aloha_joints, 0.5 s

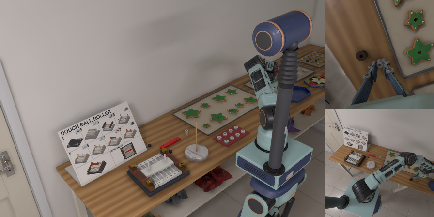R joints 35 72 -42 59 46 63 24, 416 -524 33, 0 -1 -100, 99 -14 1, 18. Torso joints 449. Base. Camera -659 1147 1210, 68 -52 -52, -64 -77 -6
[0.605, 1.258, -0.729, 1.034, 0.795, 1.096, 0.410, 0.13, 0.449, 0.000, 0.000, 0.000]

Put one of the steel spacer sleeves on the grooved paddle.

[0.528, 1.126, -0.753, 1.164, 0.758, 1.114, 0.413, 0.06, 0.449, 0.000, 0.000, 0.000]
